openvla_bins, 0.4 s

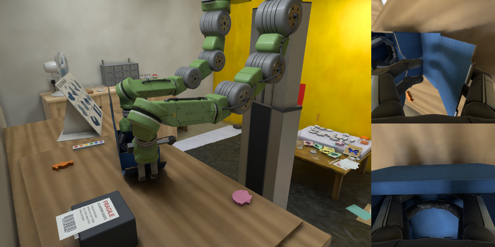R -214 111 981, 0 94 33, 95 -11 31, 0, tips 18 -7 126, 18 7 126, -18 7 126, -18 -6 126. L -134 137 768, -16 62 77, 29 77 -57, 38, tips 18 27 130, 18 -27 131, -18 -27 131, -18 27 131. Base. Camera 442, -2 -94 -34

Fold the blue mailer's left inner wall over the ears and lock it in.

128 128 128 128 128 128 0 128 128 128 128 128 128 128 128 128 128 128 128 122 98 134 130 127 129 77 129 128 128 128 128 128 128 128 128 128 128 128 128 128 128
